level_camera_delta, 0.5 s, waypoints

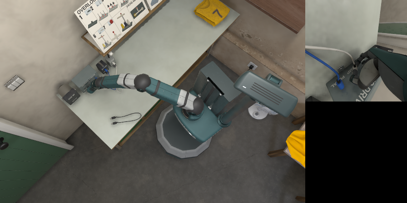R -477 1541 633, -28 64 71, -63 43 -64, 2, tips 18 34 106, 21 57 108, 7 46 62. Base. Camera 1583, -2 95 31, 100 2 0

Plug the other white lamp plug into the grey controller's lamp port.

R499499501500500500498t503518490i502482487m500500500 B500500500
